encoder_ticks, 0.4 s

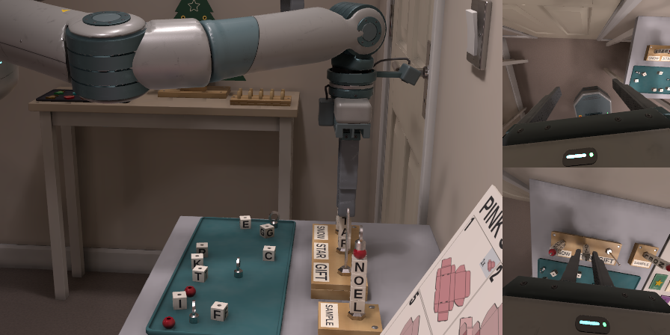R joints 80 47 -74 68 -100 95 -152, 715 -451 102, 0 0 -100, -14 -99 0, 28. L joints 109 7 -94 63 108 -97 57, 691 -4 314, 0 0 -100, 0 -100 0, 128. Torso joints 652. Camera 485 -1440 468, 8 95 -29, 100 -9 0
2956,2582,1207,2821,910,3130,316,28,3289,2128,979,2770,3271,945,2695,128,652

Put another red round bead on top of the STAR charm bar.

2950,2662,1225,2969,934,3159,483,28,3289,2128,979,2771,3271,945,2696,128,652
